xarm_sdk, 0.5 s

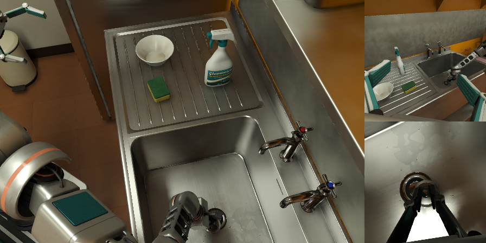R 367 -702 652, 24 -35 -91, -83 -55 0, 19. L 401 -30 1250, 32 -94 -15, -92 -26 -29, 144. Camera 38 -775 1915, 44 28 -85, 53 -85 0
right.set_servo_cartesian([367.0, -701.9, 652.4, -179.7, -25.0, -56.6])
right.set_gripper_position(113)
left.set_servo_cartesian([401.4, -30.3, 1250.3, -116.6, -71.0, -136.1])
left.set_gripper_position(850)

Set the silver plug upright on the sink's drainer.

right.set_servo_cartesian([366.9, -702.2, 695.1, -179.7, -25.0, -56.6])
right.set_gripper_position(1)
